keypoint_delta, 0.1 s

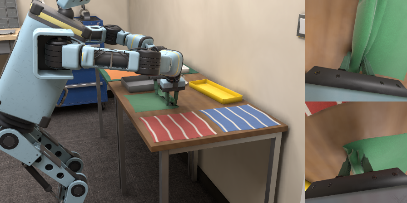R 82 586 1621, -6 98 17, -95 0 -30, 30. L 33 585 1783, 6 98 -17, -95 0 -30, 30. Base. Camera 1381, 0 34 94, 100 1 0

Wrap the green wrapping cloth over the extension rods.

R496499498503498501514502504 L495499499517502505504498501 B500500500
